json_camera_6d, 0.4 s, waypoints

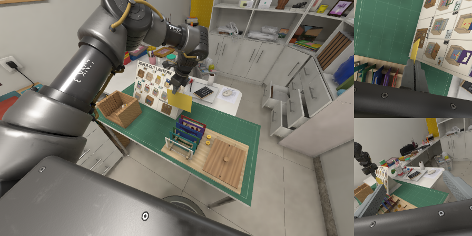R 529 71 283, -27 -68 68, 96 -10 28, 110. L -14 -147 653, -29 49 82, 49 -67 57, 1. Base. Head 18 49. Camera 644, 0 -65 -76
{"right": {"position": [0.529, 0.071, 0.283], "rotation": [0.123, -0.724, -0.679, 0.955, -0.100, 0.279], "gripper": 0.110}, "left": {"position": [-0.014, -0.147, 0.653], "rotation": [-0.826, -0.562, 0.049, 0.486, -0.666, 0.566], "gripper": 0.001}, "base": [0.000, 0.000, 0.000], "head": [0.317, 0.861]}

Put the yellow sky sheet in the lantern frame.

{"right": {"position": [0.530, 0.071, 0.283], "rotation": [0.123, -0.723, -0.679, 0.955, -0.099, 0.279], "gripper": 0.110}, "left": {"position": [-0.159, -0.200, 0.650], "rotation": [-0.832, -0.551, 0.067, 0.487, -0.666, 0.565], "gripper": 0.000}, "base": [0.000, 0.000, 0.000], "head": [0.316, 0.861]}
